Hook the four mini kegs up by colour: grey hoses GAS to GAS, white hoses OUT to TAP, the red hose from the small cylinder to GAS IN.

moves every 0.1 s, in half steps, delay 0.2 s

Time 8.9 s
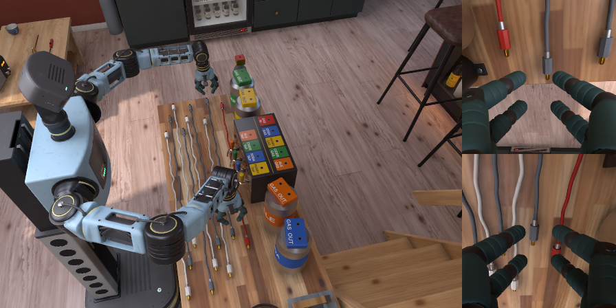C551 R496785407506600498597495525026t519479631i519521631m481521631r481479631e458703345 L469786575505600508401506489026t519521631i519479631m481479631r481521631e393724546

R498508500 L496506489
hold
hold
hold
hold
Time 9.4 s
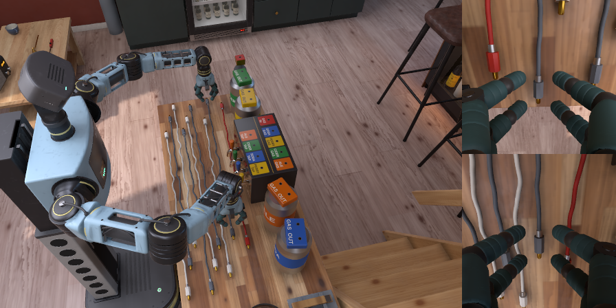C551 R495790408500600501599500517026t519479631i519521631m481521631r481479631e459705346 L468790571500600499401500484026t519521631i519479631m481479631r481521631e396726544

hold
R496498497 L496496497
R497496495
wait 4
R498500500e500516498
Re499544487
Re494572480 Le505504497
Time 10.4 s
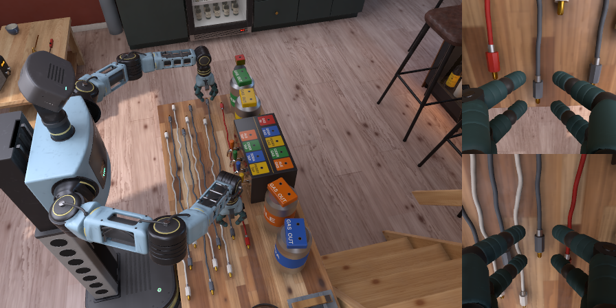C551 R495790407500600501599499517026t519479631i519521631m481521631r481479631e459705345 L468790571500600499401500484026t519521631i519479631m481479631r481521631e396726545

Re488588477
R499500496e487592485
Re483596492
Re480594498
Re476594505
